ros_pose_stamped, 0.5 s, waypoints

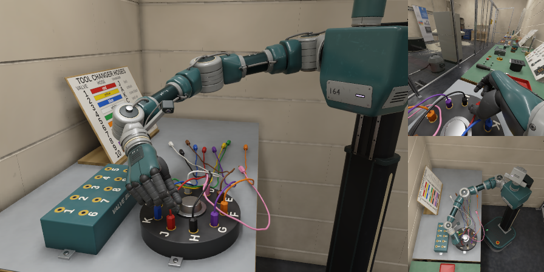R 624 47 99, -43 45 -78, 51 84 20, 18, tips 13 24 124, 15 69 125, 6 44 77, -10 40 66, -21 39 59. Base. Camera 809 504 404, -45 -83 -32, -88 47 1
pose: {position: {x: 0.6235, y: 0.0467, z: 0.0991}, orientation: {x: -0.226, y: -0.917, z: -0.176, w: 0.276}}
gripper: {position: 0.0176}
thumb: {thumb_x: 0.0131, thumb_y: 0.0239, thumb_z: 0.1239}
index: {index_x: 0.0150, index_y: 0.0688, index_z: 0.1249}
middle: {middle_x: 0.0064, middle_y: 0.0441, middle_z: 0.0767}
ring: {ring_x: -0.0100, ring_y: 0.0405, ring_z: 0.0656}
little: {little_x: -0.0214, little_y: 0.0391, little_z: 0.0590}
base: {forward: 0.0000, left: 0.0000, turn_left: 0.000}

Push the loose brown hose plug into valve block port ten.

pose: {position: {x: 0.6565, y: 0.0120, z: 0.1725}, orientation: {x: -0.225, y: -0.917, z: -0.176, w: 0.278}}
gripper: {position: 0.0150}
thumb: {thumb_x: 0.0149, thumb_y: 0.0262, thumb_z: 0.1247}
index: {index_x: 0.0154, index_y: 0.0681, index_z: 0.1251}
middle: {middle_x: 0.0064, middle_y: 0.0441, middle_z: 0.0747}
ring: {ring_x: -0.0099, ring_y: 0.0405, ring_z: 0.0662}
little: {little_x: -0.0213, little_y: 0.0392, little_z: 0.0589}
